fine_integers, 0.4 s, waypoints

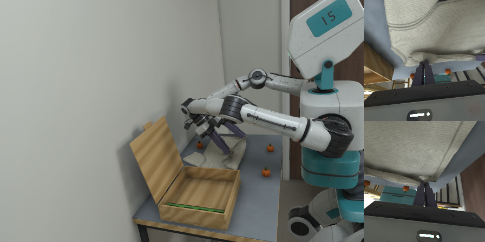R 419 -148 39, -74 -5 -67, 6 -100 0, 5. L 439 65 58, -58 -3 -81, 5 -100 0, 5. Base. Camera 120 1075 609, 43 -83 -34, -90 -41 -14
41929,-14829,3914,28428,772,-12693,520,43887,6529,5803,29744,730,-9538,509,0,0,0

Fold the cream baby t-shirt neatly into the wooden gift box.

41442,-14890,4516,28627,801,-12280,701,42395,6420,7889,29949,763,-9007,688,-3,3,-1
